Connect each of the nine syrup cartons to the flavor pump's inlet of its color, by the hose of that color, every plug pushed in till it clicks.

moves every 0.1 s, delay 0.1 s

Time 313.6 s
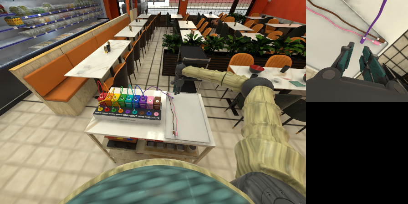C546 R553667447499600500476500597027e623583353 E489546

R498501500500500500500
R494507501499501502500
R489514502499502505500
R482524504498503509500
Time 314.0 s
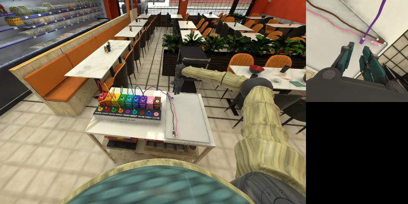C546 R552668448498600499476500597027e622584354 E489546

R479530504498503511500
R481530503498502509500
R487526502499502506500
R491520500
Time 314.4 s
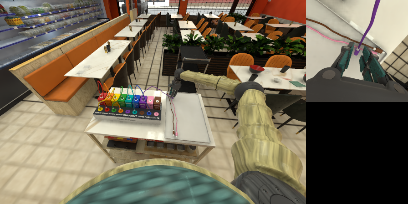C546 R544680449485599496480501598027e618591355 E489546

R495514499
R498509499
R499505500
hold
